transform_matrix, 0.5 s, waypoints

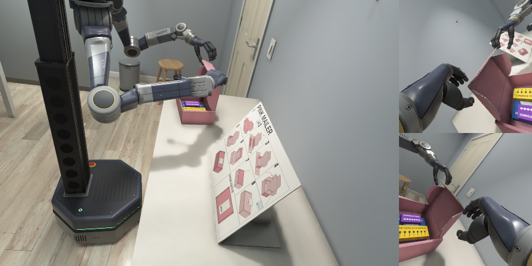R 537 -181 226, 36 53 -77, 44 63 64, 44, tips 15 17 124, 21 76 125, 4 76 126, -12 76 122, -28 79 109. L 569 123 239, 38 -51 -77, -46 62 -63, 44, tips 15 -17 125, 21 -76 126, 4 -77 125, -13 -77 121, -27 -79 110. Base. Camera 249 -1131 660, 22 80 -56, 97 -17 15
right matrix: -0.824 0.439 0.358 0.537 0.566 0.634 0.527 -0.181 0.004 0.637 -0.770 0.226; gripper: 0.044; thumb: 0.015 0.017 0.124; index: 0.021 0.076 0.125; middle: 0.004 0.076 0.126; ring: -0.012 0.076 0.122; little: -0.028 0.079 0.109
left matrix: -0.800 -0.464 0.379 0.569 -0.599 0.619 -0.507 0.123 0.001 -0.633 -0.774 0.239; gripper: 0.044; thumb: 0.015 -0.017 0.125; index: 0.021 -0.076 0.126; middle: 0.004 -0.077 0.125; ring: -0.013 -0.077 0.121; little: -0.027 -0.079 0.110
base: 0.000 0.000 0.000

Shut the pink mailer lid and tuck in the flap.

right matrix: -0.822 0.440 0.362 0.574 0.570 0.635 0.521 -0.136 -0.001 0.635 -0.773 0.238; thumb: 0.015 0.018 0.124
left matrix: -0.796 -0.473 0.378 0.568 -0.605 0.614 -0.507 0.124 0.007 -0.632 -0.775 0.238; ring: -0.013 -0.076 0.121
